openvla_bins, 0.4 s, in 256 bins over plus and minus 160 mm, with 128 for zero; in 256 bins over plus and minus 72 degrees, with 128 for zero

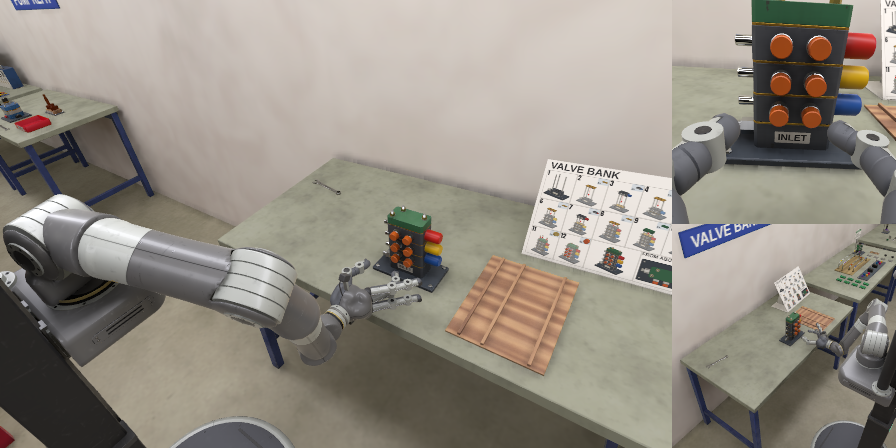R 117 131 1096, 60 -53 60, 79 28 -55, 70, tips 0 -47 176, 30 124 157, 0 46 178, -30 123 158. Base. Camera 860, -12 -80 -59

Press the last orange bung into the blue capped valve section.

done
